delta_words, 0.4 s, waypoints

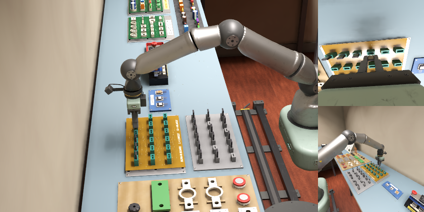R -131 1100 1636, 0 100 0, -5 0 100, 19. Base. Camera 1984, -2 53 85, 100 4 0

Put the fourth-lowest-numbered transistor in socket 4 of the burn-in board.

R down 19 close 19 B500500500
